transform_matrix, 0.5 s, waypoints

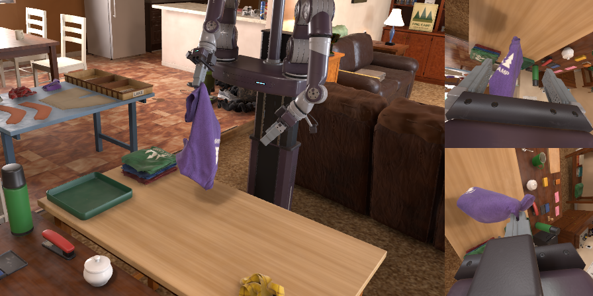R 450 -14 1299, 60 21 -77, 80 -6 60, 4. L 383 259 1152, 28 -58 -76, 93 36 6, 94. Base. Camera 1603 943 1711, -74 -53 -40, -60 80 5
right matrix: -0.084 0.797 0.598 0.450 0.975 -0.057 0.213 -0.014 0.204 0.601 -0.773 1.299; gripper: 0.004
left matrix: -0.236 0.931 0.277 0.383 0.729 0.358 -0.583 0.259 -0.642 0.065 -0.764 1.152; gripper: 0.094
base: 0.000 0.000 0.000

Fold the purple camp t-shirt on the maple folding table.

right matrix: -0.083 0.798 0.597 0.451 0.976 -0.057 0.212 -0.013 0.203 0.600 -0.773 1.349
left matrix: -0.236 0.931 0.278 0.382 0.729 0.358 -0.583 0.259 -0.642 0.065 -0.764 1.152
